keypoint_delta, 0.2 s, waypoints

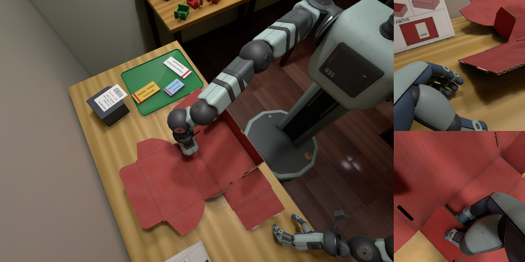R -55 702 252, -27 87 41, 45 49 -75, 0, tips 14 33 103, 18 43 105, 6 41 103, -11 38 102. L 273 729 -22, -30 77 56, 88 1 47, 60, tips 12 -3 104, 18 -75 105, 4 -76 106, -11 -76 102. Base. Camera 759, -2 92 39, 100 3 0

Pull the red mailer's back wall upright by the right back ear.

R500500500499500499499500499t502530482i498478487m498490494r501496498 L500500500504500501496500497t500500500i500500500m500500500r500500500 B500500500
